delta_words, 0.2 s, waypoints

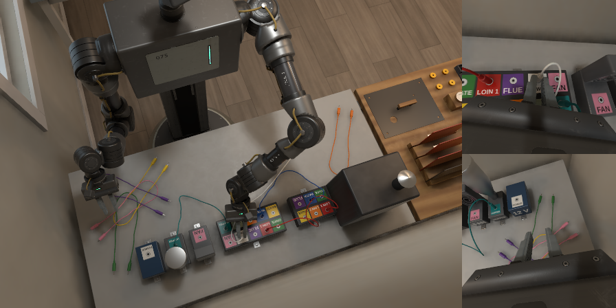R -388 1326 258, 21 76 -61, -95 0 -31, 26. L 72 1417 186, 6 71 -70, -100 0 -8, 11. Base. Camera 1489, 2 94 33, 100 -2 0

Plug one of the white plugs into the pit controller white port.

R left 1 L left 1 tipaway 0 open 15 B500500500
